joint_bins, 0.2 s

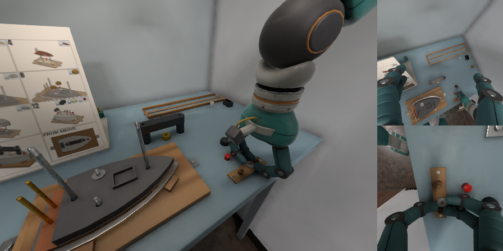R joints 114 51 -127 122 -98 47 -111, 363 -177 4, 3 -8 -100, 92 38 0, 10, tips 0 -12 130, 12 17 131, -12 12 131. L joints 119 55 -69 93 -87 86 -22, 536 63 403, 48 -16 -86, -4 -99 16, 126, tips 0 75 145, 12 -74 147, -12 -74 147. Torso joints 472. Base. Head -8 32. Camera 197 -12 225, 84 -12 -53, -14 -99 0

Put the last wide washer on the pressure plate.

128 128 128 128 128 128 128 15 128 126 127 128 127 128 128 127 127 128 128 128 128 128 128 128 255 128 128 128 128 128 128 128 128 128 128 128 128 128 128 128
